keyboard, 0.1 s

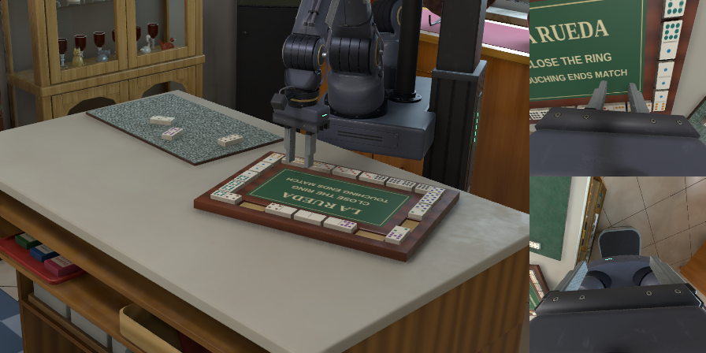R 64 397 2301, 0 100 0, 35 0 93, 110. L 88 648 1680, 0 100 0, -78 0 62, 37. Base. Camera 713, 1 38 92, 100 -3 0

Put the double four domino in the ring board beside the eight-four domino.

L> a16 w24 e1
